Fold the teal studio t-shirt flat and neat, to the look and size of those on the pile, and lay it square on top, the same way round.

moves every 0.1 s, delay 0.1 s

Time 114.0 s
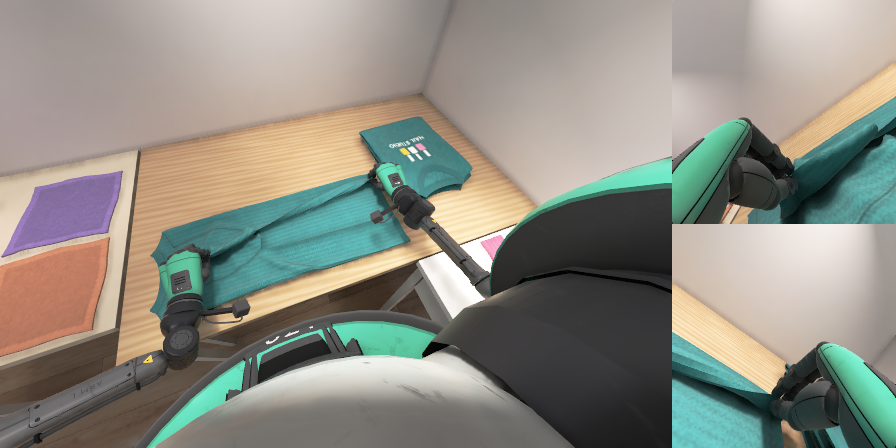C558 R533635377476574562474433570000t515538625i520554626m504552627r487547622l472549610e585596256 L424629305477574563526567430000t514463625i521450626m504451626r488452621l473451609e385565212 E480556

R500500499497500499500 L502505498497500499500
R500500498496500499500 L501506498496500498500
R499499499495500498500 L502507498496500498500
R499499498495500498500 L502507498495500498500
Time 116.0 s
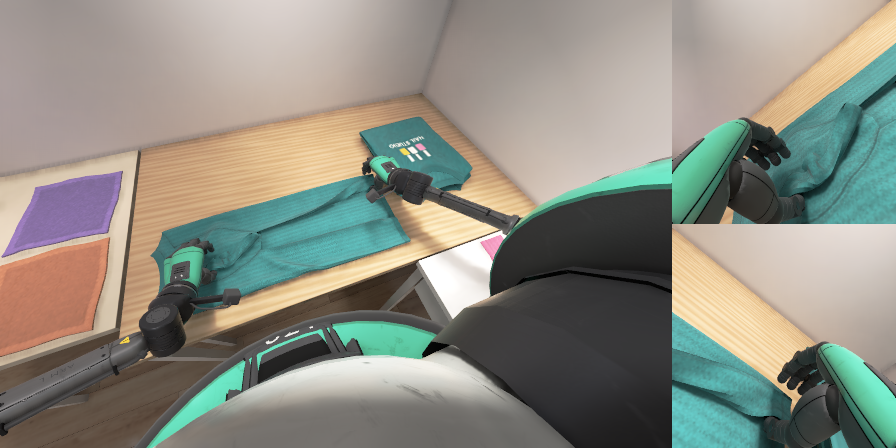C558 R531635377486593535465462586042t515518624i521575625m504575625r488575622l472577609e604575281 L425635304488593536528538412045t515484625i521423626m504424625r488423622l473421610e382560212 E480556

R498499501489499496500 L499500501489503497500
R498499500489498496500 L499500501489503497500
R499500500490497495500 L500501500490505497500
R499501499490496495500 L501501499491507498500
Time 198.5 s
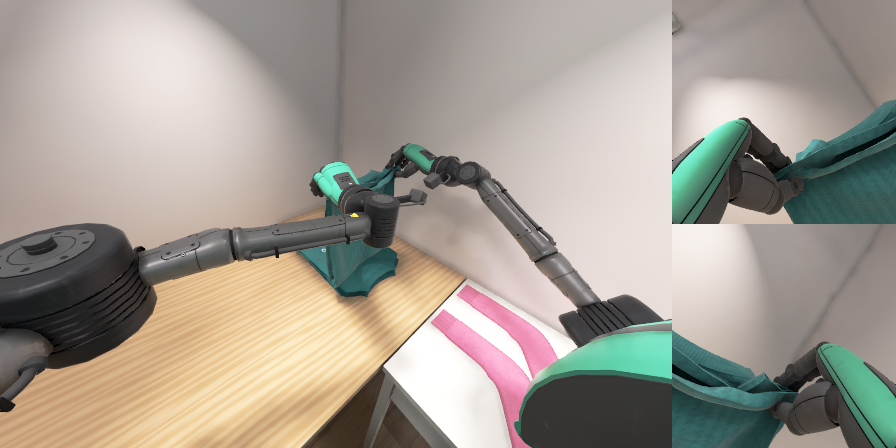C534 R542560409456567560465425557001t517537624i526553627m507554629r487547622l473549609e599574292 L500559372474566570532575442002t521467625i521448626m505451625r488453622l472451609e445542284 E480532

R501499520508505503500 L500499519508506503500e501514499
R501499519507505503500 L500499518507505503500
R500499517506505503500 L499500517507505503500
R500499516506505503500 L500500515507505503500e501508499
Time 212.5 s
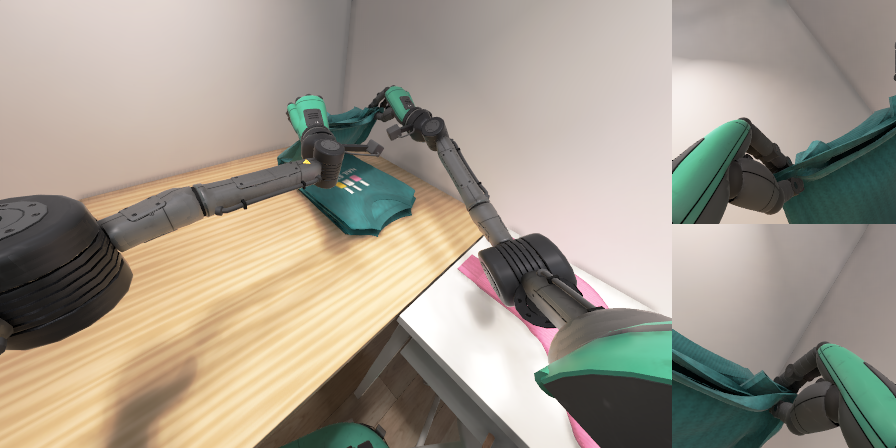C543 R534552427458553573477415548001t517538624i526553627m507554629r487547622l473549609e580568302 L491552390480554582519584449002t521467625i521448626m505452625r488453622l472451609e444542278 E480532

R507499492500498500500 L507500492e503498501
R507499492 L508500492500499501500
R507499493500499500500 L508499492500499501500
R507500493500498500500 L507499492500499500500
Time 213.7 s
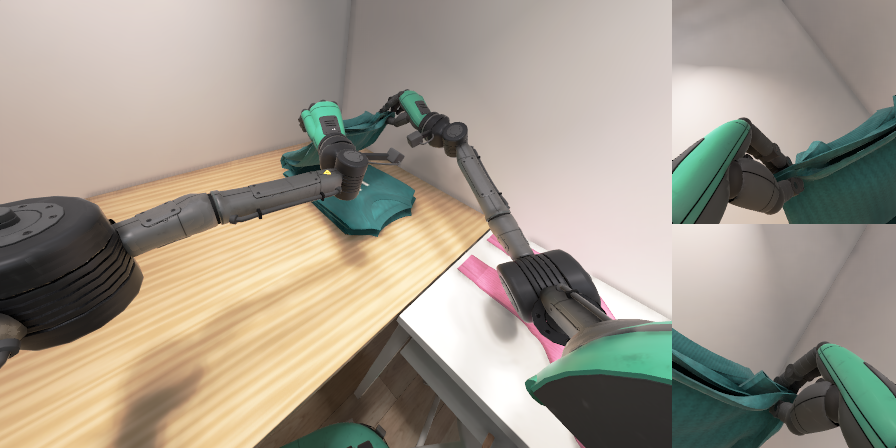C543 R540552420454553571475415547001t517538624i526553627m507554629r487547622l473549609e586571297 L497552384477553582520585451002t521467625i521448626m505452625r488453622l472451609e446542278 E480532

hold
R500500499 L500500500
R500501499e498496498 L499501500e502495498
R500501500e495492497 Le504492496
Re491488496 L500499499e507489494
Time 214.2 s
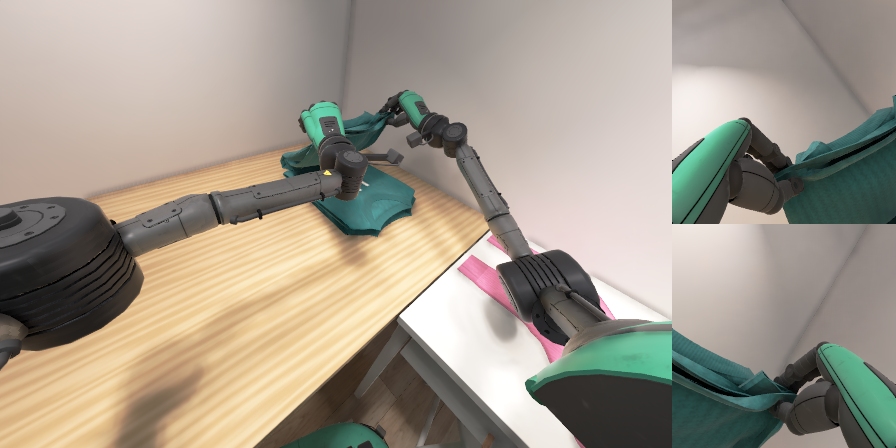C543 R540553420454553571475415547001t517538624i526553627m507554629r487547622l473549609e586571297 L497553384477553582520585450002t521467625i521448626m505452625r488453622l472451609e446543278 E480532

Re489488495 Le509489493
Re488486494 Le510487492
Re487485495 Le510486492
R500500500e487484495 Le511487492
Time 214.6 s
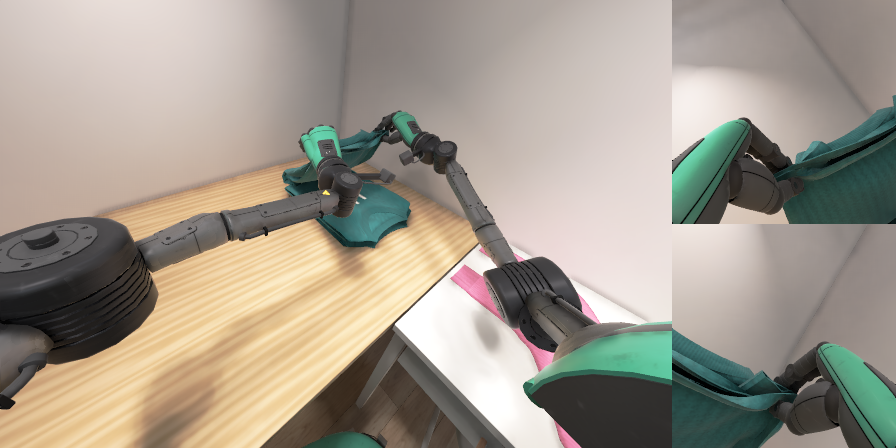C541 R538562424453553571475415547001t517538624i526553627m507554629r487547622l473549609e581575300 L496562388477553582520585451002t521467625i521448626m505452625r488453622l472451609e448546279 E480532

Re488484496 L500500499e511488492
Re490485496 Le510489493
R501499499e493488497 L500499499e508491495
Re495492498 Le506494496
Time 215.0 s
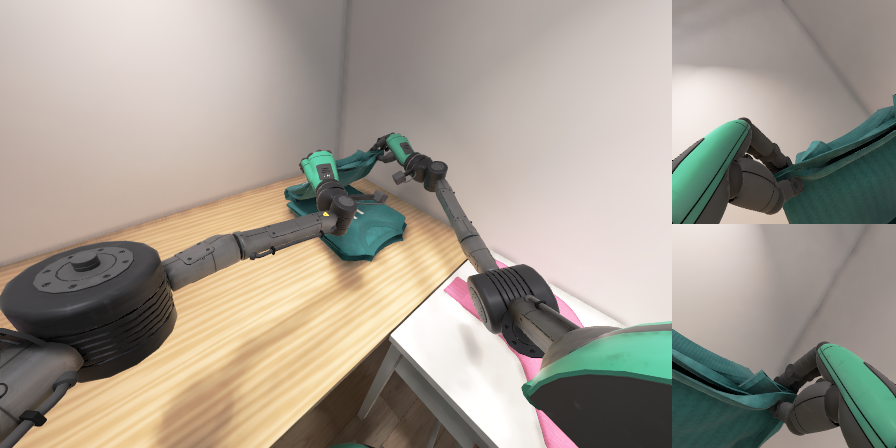C539 R536571428453553571474415547001t517538624i526553627m507554629r487547622l473549609e574578302 L494571392477553582520585451002t521467625i521448626m505452625r488453622l472451609e451551279 E480532

hold
hold
hold
hold
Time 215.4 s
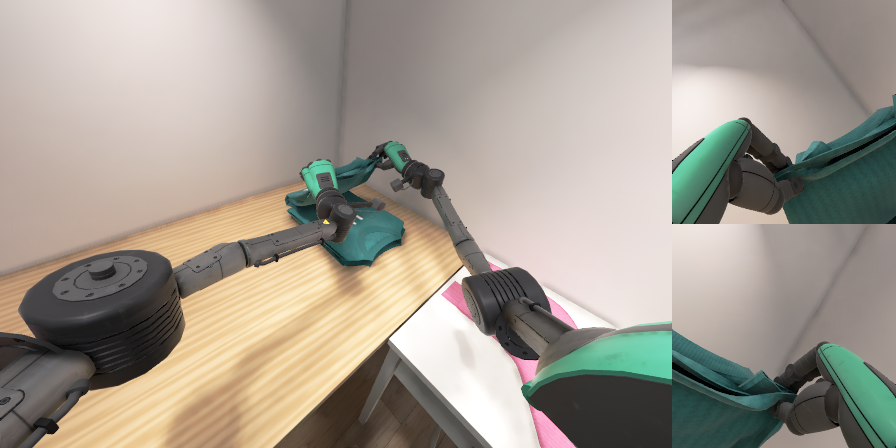C539 R536574429453553571474416547001t517538624i526553627m507554629r487547622l473549609e572578303 L493574393477553582520585451002t521467625i521448626m505452625r488453622l472451609e452552279 E480532

hold
hold
hold
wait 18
R500497499 L500497499
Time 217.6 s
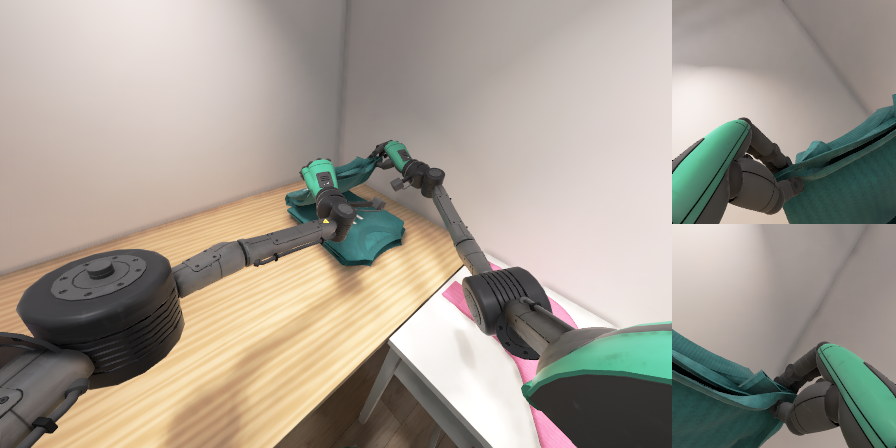C539 R536574429453553571474415547001t517538624i526553627m507554629r487547622l473549609e572578303 L493574393477553582520585451002t521467625i521448626m505452625r488453622l472451609e452552279 E480532

R500495499 L501495499
R501493498 L501492498e499504500
R502492498 L502491498e499505499
R503491498 L501491498
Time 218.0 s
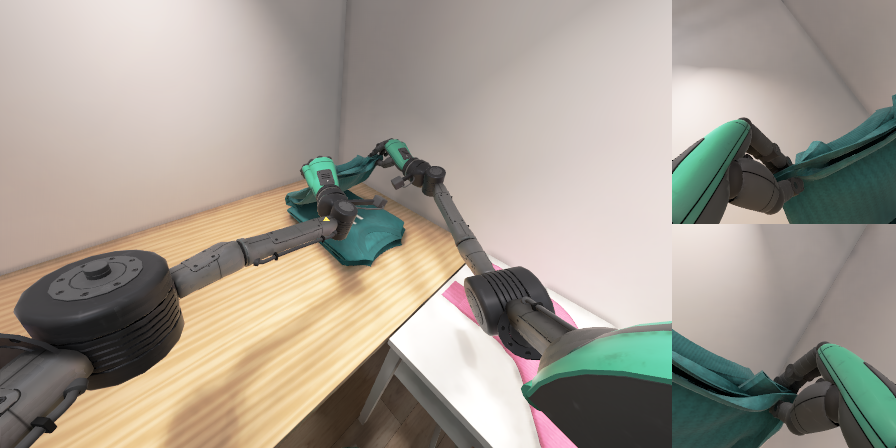C539 R536572429453553571474415547001t517538624i526553627m507554629r487547622l473549609e573578303 L494572392477553582520585451002t521467625i521448626m505452625r488453622l472451609e452552279 E480532

R502490498 L502490498501499500500
R502489497 L502490497
R502490497501499500500 L503489497
R502490497 L502489498
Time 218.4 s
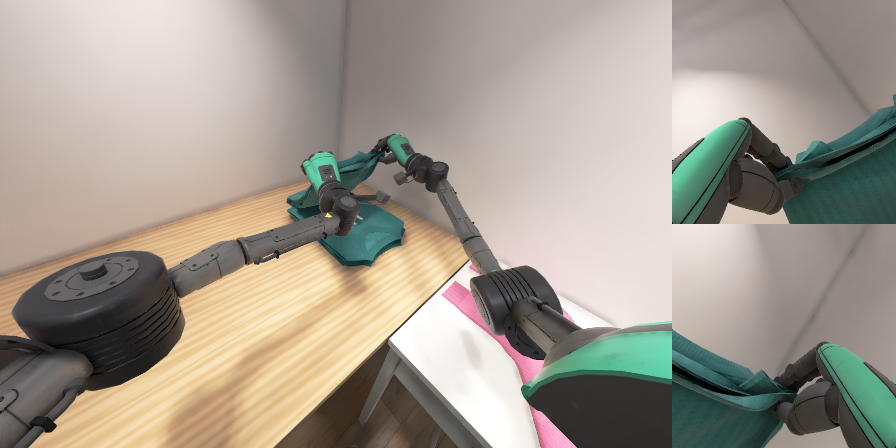C539 R537568428453553571474415547001t517538624i526553627m507554629r487547622l473549609e575577302 L495568391476553582521585451002t521467625i521448626m505452625r488453622l472451609e451552279 E480532

R502489498 L502489498
R502489498 L502490497
R502490497 L502490497
R502490497 L502491498
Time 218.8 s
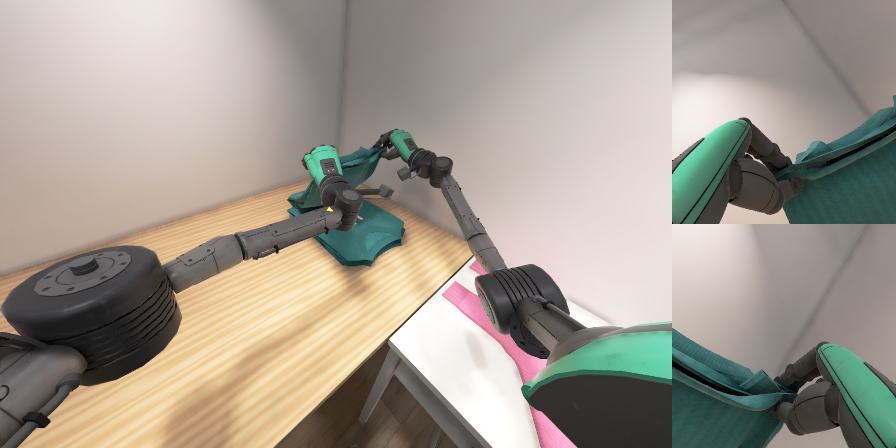C539 R538564427453553571474415546001t517538624i526553627m507554629r487547622l473549609e577576302 L495564391476553582521585451002t521467625i521448626m505452625r488453622l472451609e451551280 E480532

R502491498 L502492498
R502492498 L502493498
R501494498500499501500 L501493499501499500500
R501496499
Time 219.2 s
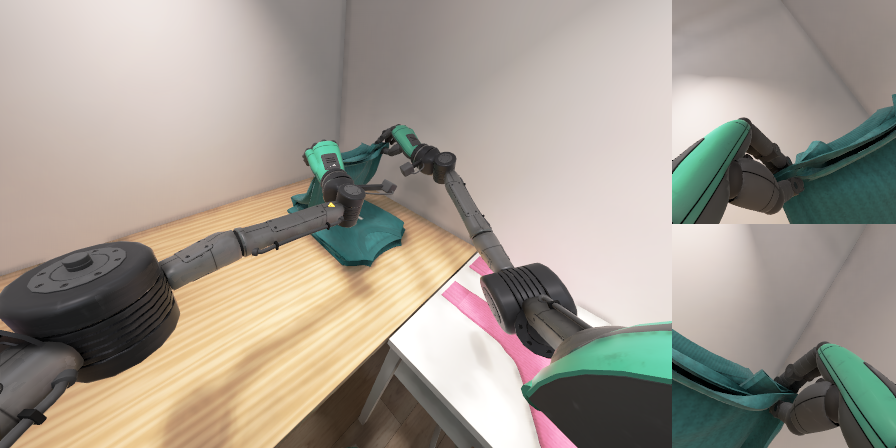C539 R539561427453553571474415546001t517538624i526553627m507554629r487547622l473549609e579576302 L496561390476553582521585451002t521467625i521448626m505452625r488453622l472451609e450550280 E480532

hold
hold
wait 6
R502501497 L502501496
R504502494500499500500 L505502494
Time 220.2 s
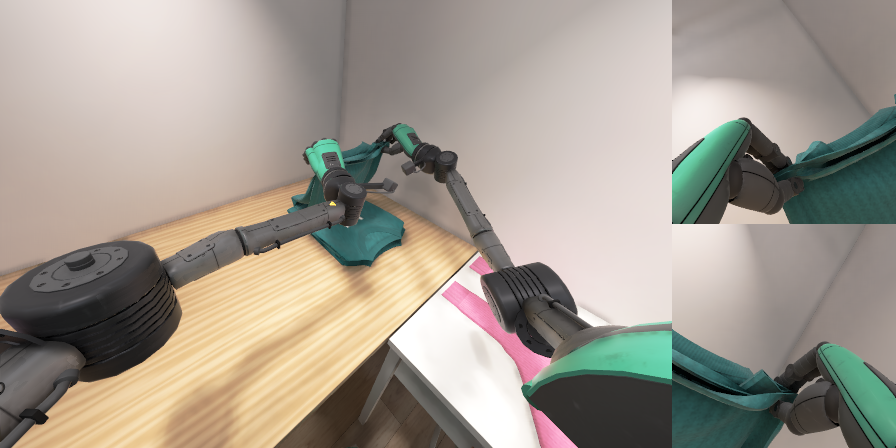C539 R539561427452552570474415546001t517538624i526553627m507554629r487547622l473549609e579575302 L496561390476552582521585452002t521467625i521448626m505452625r488453622l472451609e451549280 E480532

R507503492500498500500 L507504492
R508504491500498500500 L508504491
R508505490500498500500 L508505490500499500500
R509506490500498500500e509504493 L508506490e503500500
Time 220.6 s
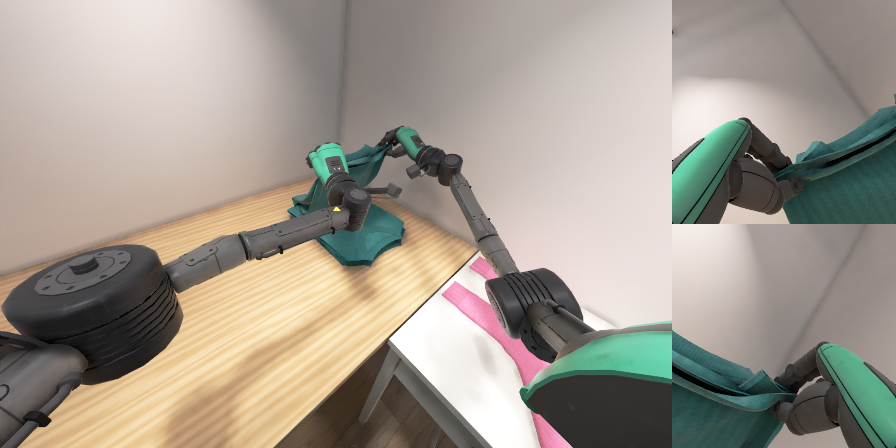C539 R541562424451553569473415545001t517538624i526553627m507554629r487547622l473549609e581577300 L499562388476552582521585452002t521467625i521448626m505452625r488453622l472451609e451551280 E480532

R509507490500497500500e508504493 L509508490
R509508490500497501500e506505493 L508508490500499500500
R509510490500497501500 L508509490e504511498
R508510491500497500500 L508510490e504515496
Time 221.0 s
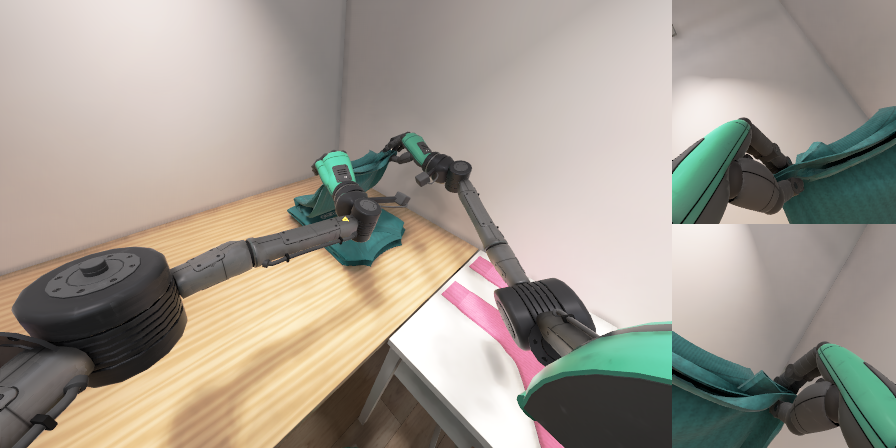C539 R545565420448552568472415544001t517538624i526553627m507554629r487547622l473549609e584579297 L502565384475552582522585452002t521467625i521448626m505452625r488453622l472451609e452551280 E480532

R508511491 L508511490
R508511491500498500500 L508511490
R508513491500498500500 L508513491
R507512491499498501500 L508512491
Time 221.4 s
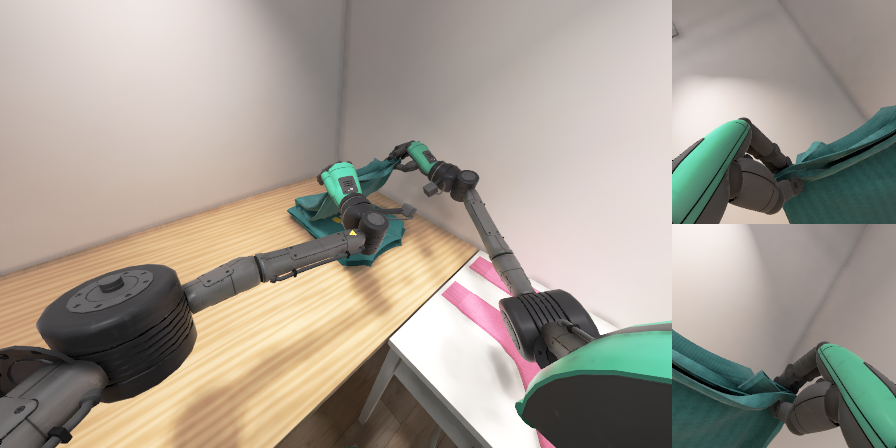C539 R548570416446552566471415544001t517538624i526553627m507554629r487547622l473549609e585582294 L505570380474552581522585452002t521467625i521448626m505452625r488453622l472451609e454556278 E480532

R507513492499498500500 L506513492e504511496
R506513492500498500500 L506513492e504515495
R506513493500498500500 L505513493e505513495
R505513494500498500500 L505513494
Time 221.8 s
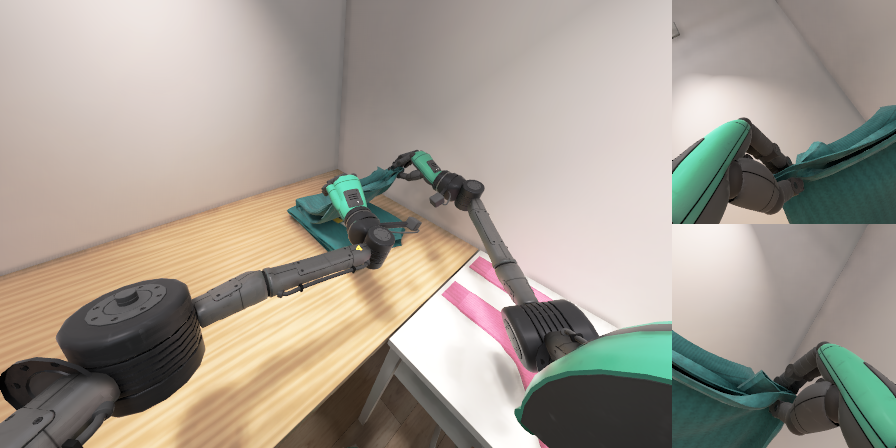C539 R551575413444552564470415543001t517538624i526553627m507554629r487547622l473549609e586584291 L508575376474552581522585452002t521467625i521448626m505452625r488453622l472451609e456561277 E480532

R505511495500498500500 L505512495
R504512495500498500500 L504512495
R504510496 L503510496
R502508497500499500500 L502508496
